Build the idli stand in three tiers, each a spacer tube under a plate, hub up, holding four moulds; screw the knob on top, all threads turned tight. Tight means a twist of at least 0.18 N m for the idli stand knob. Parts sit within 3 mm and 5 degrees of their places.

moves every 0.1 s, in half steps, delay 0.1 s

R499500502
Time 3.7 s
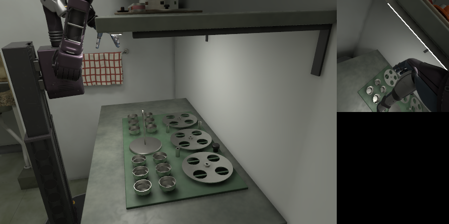C523 R423537555500600500592500540081t513490603i518589604m503590605r489590602l476588586e426479483

E509498
E531495
E553491
E562489
E549491
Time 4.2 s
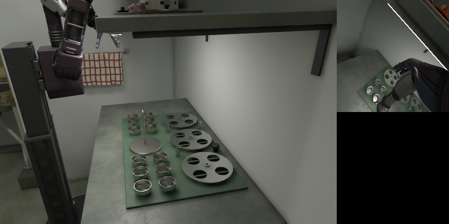C523 R423537555500600500592500540081t513490603i518589604m503590605r489590602l476588586e426479483

hold
hold
hold
hold
hold
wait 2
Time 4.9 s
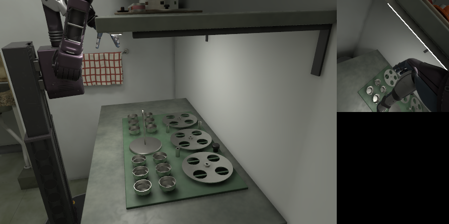C523 R423537555500600500592500540081t513490603i518589604m503590605r489590602l476588586e426479483

Rm500497500
Ri498500500m500480498r500487501l500496502
Ri496500500m501457483r500463494l502476506
Ri495500500m502453463r502447471l505451493
Rm501469463r502458456l506450469
Rm501488476r502482463l504470462
Rr501496482l501492471
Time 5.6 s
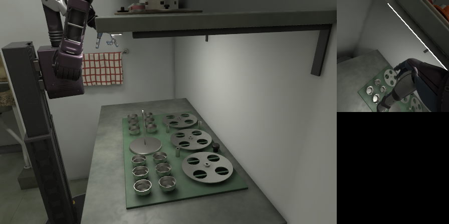C523 R423537555500600500592500540062t513490603i513588604m505539574r491537577l481540580e426479483

Rm500499495
Rr500500496
Rl501501498 B500498493
B499493479
R500500500r500500499 B498487462
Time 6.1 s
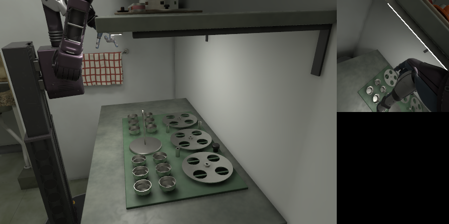C523 R423537555500600500592500540060t513489603i513587604m505537563r492534557l482532551e426479482

B497483448
B496479437
B496477432
B496478432
B496480437
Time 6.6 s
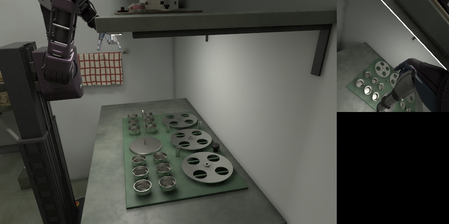C523 R431537533500600500598500521060t513489603i513587604m505537562r492534556l482533550e420479462

B496483447
B498487461
B499493477
hold
hold
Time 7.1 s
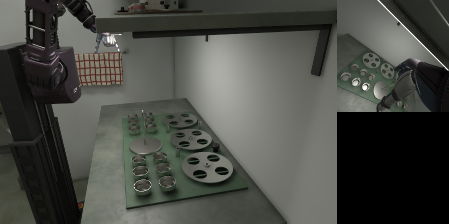C523 R434537513500600500600500504060t513489603i513587604m505537562r492534556l482533550e410479446

hold
hold
hold
hold
hold
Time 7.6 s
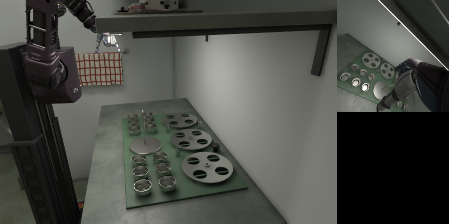C523 R434537514500600500600500504060t513489603i513587604m505537562r492534556l482533550e410479446

hold
R499504504
R501514502e500514500
R501530502e499532498
R501544502e500544500
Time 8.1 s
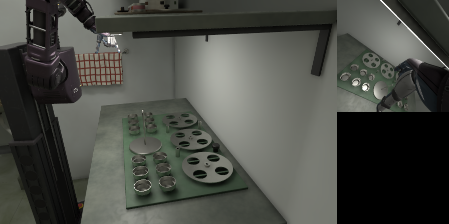C523 R434539514500600500600500504060t513489603i513587604m505537562r492534556l482533550e410480446

R501554502e503544501
R499552503e503544501
R499546503e500544500
R501544502e500544500
R501542502e500542500
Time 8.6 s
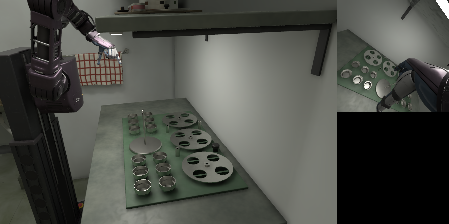C523 R434552514500600500600500504060t513489603i513587604m505537562r492534556l482533550e411492446

R501538502e500542500
R499530503e497542497
R499516503e497528497
hold
hold
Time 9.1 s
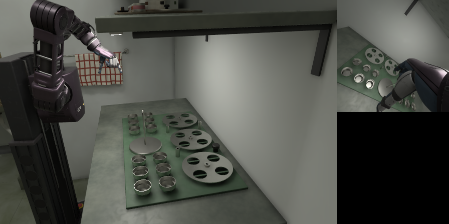C523 R434560513500600500600500504060t513489603i513587604m505537562r492534556l482533550e410502445

hold
hold
R518516502502498499500t500503501i500497501
R539534503504494501500t500512501i500488501
R565558502507490502500t500511501i500488501
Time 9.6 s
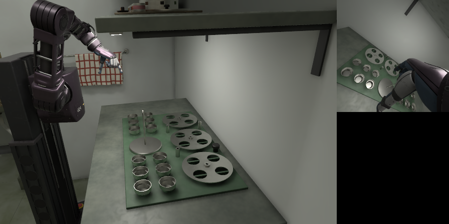C523 R435561514500600501600500505060t513490603i513587605m505537562r492534556l482533550e411502445

R581578500511486500500t500513500i500490500
R587590500513482502500t500511500i500491500
R587592500513480502500t500505500i500501500
R589592499516478503500t500511500i501489499m500500499r500500499l500500499e579570471
R590594501518476504500t500504500i500498500m501500500r500499500e574582464
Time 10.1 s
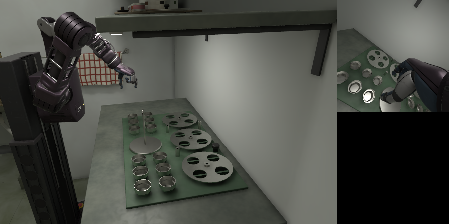C523 R455581514497599510598501518034t513507605i513571606m505537562r492534556l482533550e430514441

R592592501521472505500i500497500e571598455
R591590499524468506500t500507499i500491499r500500499e561606452
R584582497524466508500t501521496i502477495m500500498r500500498l500500498e548598461
R578576499525464510500t500499500i500501500m499500500r500501500l500500501
R575576500522468509500i499509501r500500501
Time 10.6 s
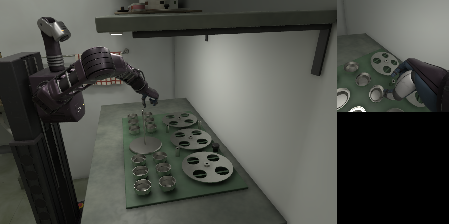C523 R479605514485595526590502544016t513519604i513558605m506537562r492534555l482533549e448538431

R577584502518476508500l500500501
R570582500513482506500
R551568499508490504500
R528544500504496501500
R508518504
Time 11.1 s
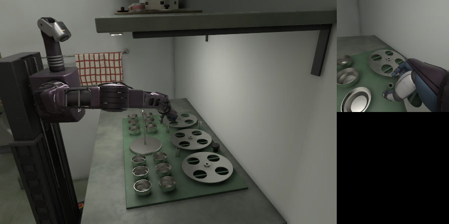C523 R496625514471589535578501562027t513512605i512567606m505536562r492534556l482533550e456565430

hold
R498500501
hold
hold
hold
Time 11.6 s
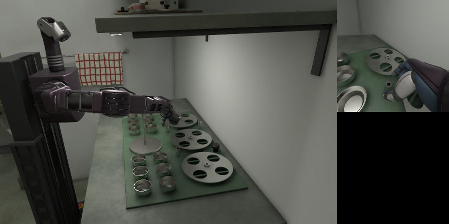C523 R497628514471589536578500562028t513512605i512567606m505536562r492534556l482533550e457568431

hold
R498496505
hold
R497498503
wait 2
R497522503t500505500i500495500
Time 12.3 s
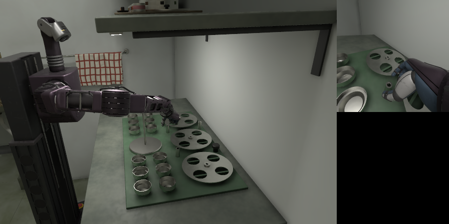C523 R497627514471589535578500562028t513512605i512567606m505536562r492534556l482533550e457568431

R497542503500498500500t500513500i500488500
R499534503i501487500
Rt500512500i501487500
Rt500504500i500493500
Rt500503500i500496500
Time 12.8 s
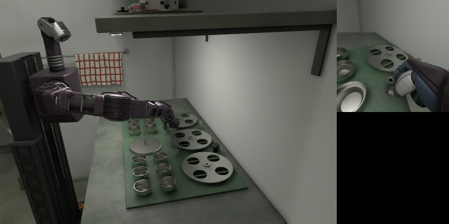C523 R497634514471589535578500563009t513524605i513554606m505536562r492534556l482533550e457572432

Rt500502499i500496499
Rt500507498i501492497m500500499r500500499l500500499
Rt501511496i502488495m501500497r500500497l500500498
Rt501512496i502488495l501500498
Rt502513496i502488496m500500497l501500498
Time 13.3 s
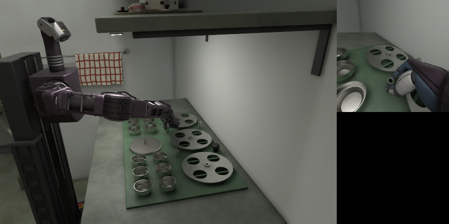C523 R497633514471589535578500563006t512525604i513550605m505537561r492534555l482533549e457572432

Rm500500497r500500498l501501498
Rr500500498
R499486503m500500497r500500498l500500498
R496468501499502498500
R492442495m500500497r500500498l500500498e491454488
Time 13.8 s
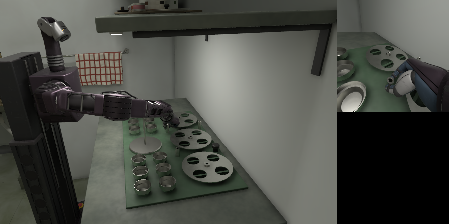C523 R497633514471589535578500563005t513526604i513550605m506537557r492534551l482534546e457571432

R486418486500504500500e484440478
R476394475500506500500
R467384461500508500500m500501498r500501498l500501499
R458382449500510500500
R452388445498512501500e436436440
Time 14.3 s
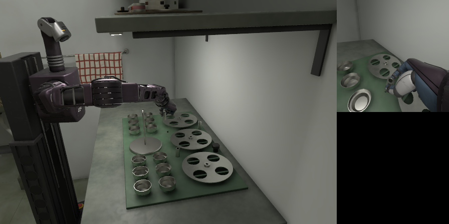C523 R493610509474589537581500559005t513526604i513550605m506537554r492534549l482534544e451556424

R447394436498516501500e424442436
R440404430500518500500e416460433
R435422421501518502500r499501499l500500499e409482427
R435446420499518503500
R448484438498512501500
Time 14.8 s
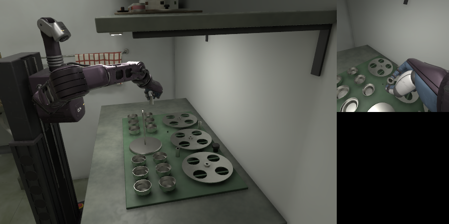C523 R479584491480589540589499546006t513526604i513550605m506538553r492535548l482535543e430543406

R468514465500506500500
R486518486
R497508497499502503500
hold
hold
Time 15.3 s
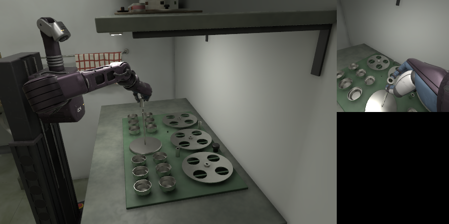C523 R471584481482589542592500540006t513526604i513550605m506538553r491535547l482535543e420547398

R499500503
R501504502
R501510502
R503512501
R501512504
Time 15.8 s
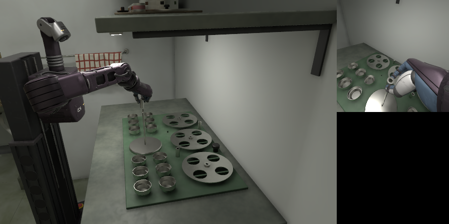C523 R472585481482589541592500540006t513526604i513550605m506538553r491535547l482535543e421548398

R501510504
R499510503
R499510503
R499512503
R501508502
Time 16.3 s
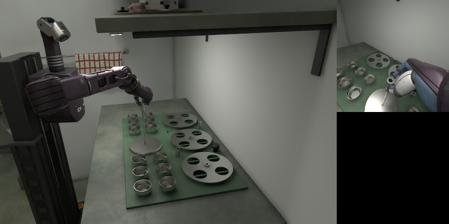C523 R472588481482589541592500540006t513526604i513550605m506538553r491535547l482535543e421549398

hold
R499500503
hold
hold
hold
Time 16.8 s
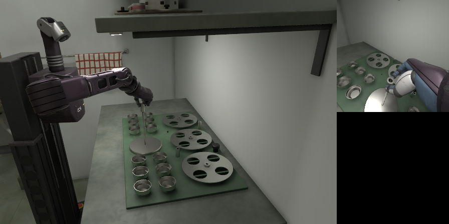C523 R472589481482589541592500540006t513526604i513550605m506538553r491535547l482535543e422549398

R499520503
R500546500
R500572500
R499592503
R499602503
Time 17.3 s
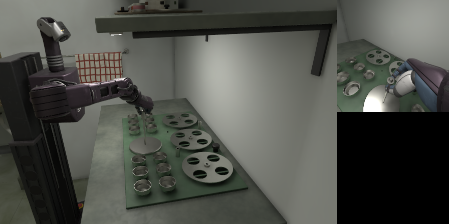C523 R472601481482589541592500540006t513526604i513550605m506538553r491535547l482535543e423552397

R499604503
R499598503499500498500e516560496
R499588503
R498568501
R498544501
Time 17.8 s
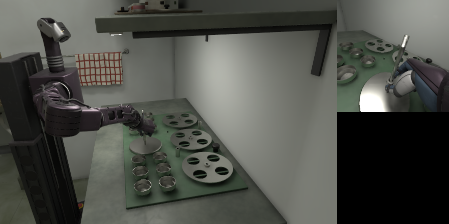C523 R472626481482589541592500540006t513526604i513550605m506538553r491535547l482535543e428566397

R499520503
R499506503
hold
hold
Rt501509497i502491497r500501500
R501496502t500503499i500497499
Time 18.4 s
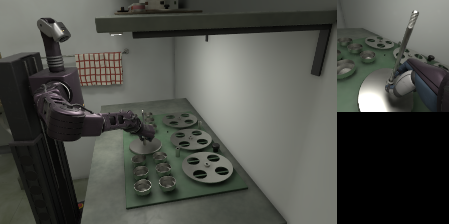C523 R472631481482589541592500540006t513526604i513550605m506538553r491535547l482535543e429569398

Rt500499500i500501500r500499500
R500494500t500497500i499503500r500499500
R508482493500506500500t500495500i500505500
R525468487500514500500t500482500i500518499m500499504r500500503l500500502
R558456483500530500500t500473500i499528500r500499503l500499502
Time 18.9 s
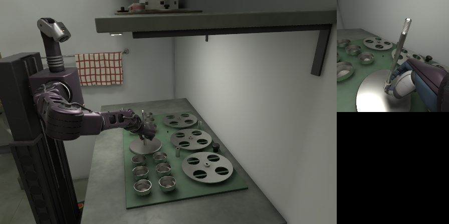C523 R474628480483589542593500537012t512522604i513555605m506538553r491535547l482535543e428568397

R588452485500544500500t500472499i500530499m500499506r500499506l501498505
R609460501500556500500i500519499m500500506l500499503e547484536
R614478522500562500500t500491499e570486558
R613500542500566500500m500500503r500500502l500500501
R610522551499566498500r500500502l501500501
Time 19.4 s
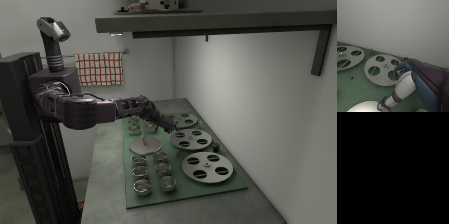C523 R500619480503589545600501493058t512491604i512587604m506537561r491534553l481533547e437564405

R600544553499562498500m500500501
R586560550499558498500l500500501e569540607
R560560536501544497500l500500501
R534550522499526498500l500500501
R512526509499512498500l500500501
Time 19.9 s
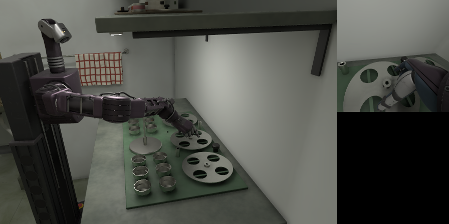C523 R523631491523589539585501447059t512491604i512587605m506537562r491534555l482533549e457573430

R501508504
hold
Rl501500501
R499504503t500508501i500495501
R499518503t500513501i500488501
R499530504t500510501i500490501
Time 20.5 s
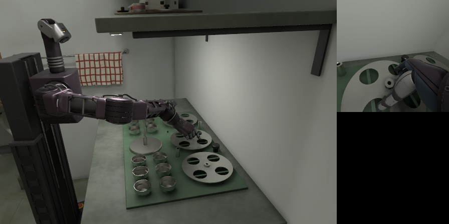C523 R524634492525589538583500445057t512492604i513586605m506537562r491534555l482533550e458575434

R499522504t500504501i500496501l500500499
Rt500507501i500494501m500500497r500500498l500500498
Rt500511501i500490501
R498498501r500500497l501500498
Ri501490500m500500497l501500498
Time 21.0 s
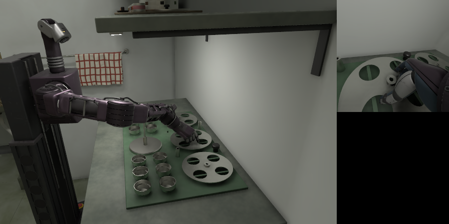C523 R524638492525589538583500445043t513502605i512577606m506537560r491534554l482533548e458578434

Rr500500498
R498496501i501491501m500500497r500500498l500500498
R498484501t500510500m500500497r500500498l500500498
R497470499
R496452499m500500498r500500498l500500498
R494436500500498500500
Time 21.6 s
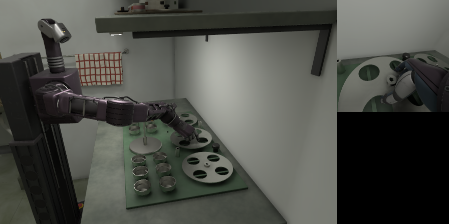C523 R524635492525589538583500445043t512502605i513577606m506537555r492533550l482533545e458577434

R489416500500496500500i500490501m500501498r500501498l500501498e493448486
R480402499499492498500e485436478
R467398497499488498500
R457402492498484501500
R447408489498478501500
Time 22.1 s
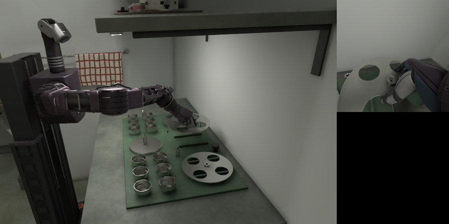C523 R520614491524589539586499449043t512502605i513577606m506538553r492534548l482534543e455564428

R436412487500472500500t502509501r500501499l500501500e454454444
R427422486501466502500
R420430484501462502500
R415444484500460500500
R414456485500458500500
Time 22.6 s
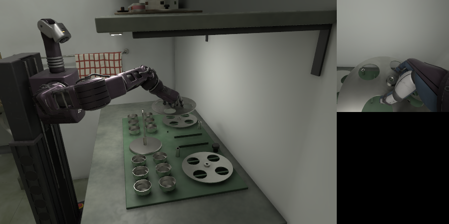C523 R503592487512589544596500473043t513502605i512577606m506538553r492535547l482535543e443554414

R411470483500458500500t500510500r499501500
R412482485500460500500
R416502486501462502500e445516454
R425520487501466502500
R446530492500478500500
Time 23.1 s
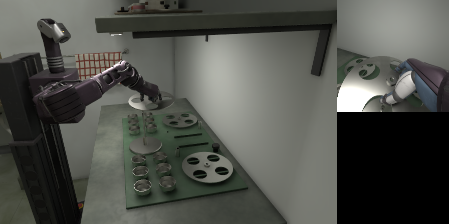C523 R479586483497589545600499509043t513502605i512577606m506538553r491536547l482535543e428556400

R469530496499488503500
R487520500499494503500
hold
hold
hold
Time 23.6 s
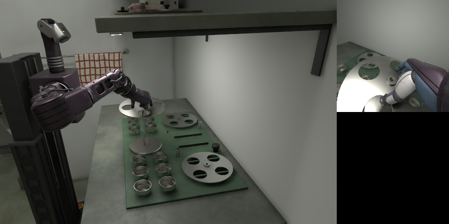C523 R471592481491589544598500521043t512502605i512577606m506538553r491536547l482535543e423560396

R501500502
R501504504495502498500
R499508504
R499508504493502498500
R501508502493502498500
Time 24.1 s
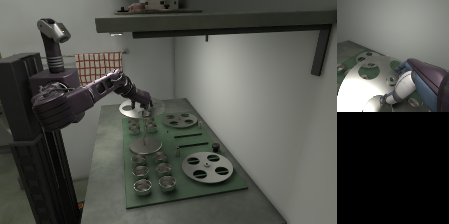C523 R472593481492590543598499520043t512502605i512577606m506538553r491536547l482535543e424560396

R499508503495500498500
R499508504495500498500
R499508503
R499510503
R498510501
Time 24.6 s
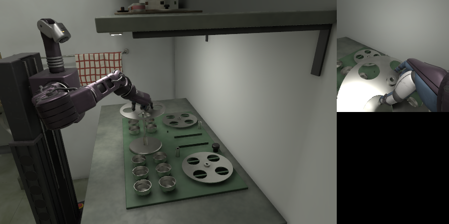C523 R472595481494592538598499519043t512502605i512577606m506538553r491536547l482535543e426559397

R499506503
R499502503
hold
hold
hold
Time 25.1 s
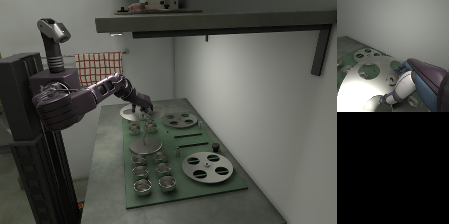C523 R472597481494592538598499519043t512502605i512577606m506538553r491536547l482535543e426560397

R498520501
R498548501
R499576503
R499594503e508538499
R499600503e509542501
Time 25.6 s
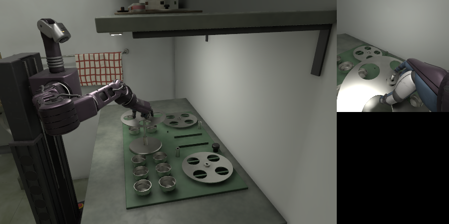C523 R472606481494592538598499519043t513502605i513577606m506538553r491536547l482535543e427565397

R499592503e510542503
R498570501
R498546501500500500500
R498522501
R499506503
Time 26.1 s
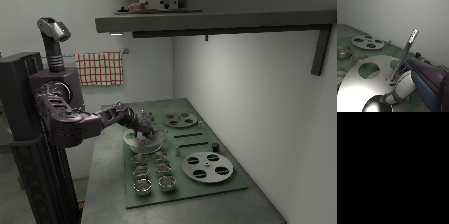C523 R472627481493592538598499519043t513502605i512577606m506538553r491536547l482535543e429574397

hold
hold
Rt500507501i500493501
R498496501t500502500i500498500
Rt500499500i500501500
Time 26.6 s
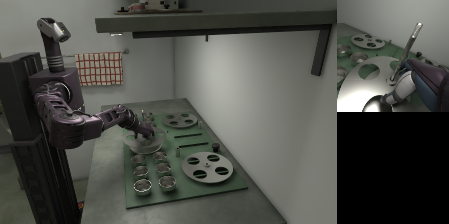C523 R472628481493592538598499519043t513502605i512577606m506538553r491536547l482535543e429575397

R499494503t500497500i500503500
R500480500t500497500i500503500
R499466492500498500500
R496458461494490500500t500497500m500499503r500500501l500499502
R496460429489482498500t500497500i500502500m500500505r501497503
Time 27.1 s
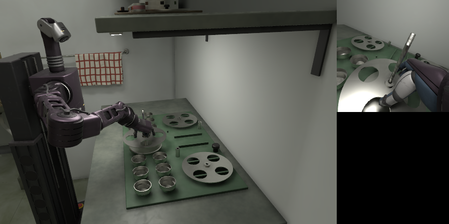C523 R472624480493592538598499520049t512498605i512581606m506538553r491536547l482535543e427573396

R493470398483474495500t500497500i500503500m500500505r500498505l501498504
R489486383478468493500m500500505r500499503l500500503
R488518392478460491500m500500504r500500502l500500503
R489546410477454489500i500501500m500499504r500500502l500500502
R491554446482460492500i500501500
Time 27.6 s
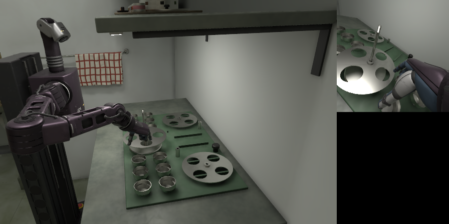C523 R470620454490597522590499543054t512494605i512583605m506537560r491534552l481534547e406572387

R495546481490470495500r500500502
R497528499493484498500r500500502l500500501
hold
hold
hold
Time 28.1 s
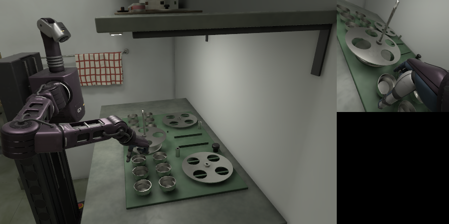C523 R468630447491599511578500562054t512495605i512584605m506536562r491533555l481534549e403574386

R501518504499498498500t500511500i500489500l501499501
R501534504
R501526504i500491499
Rt500507499i500498499
Rt500503500i500496500l500500499
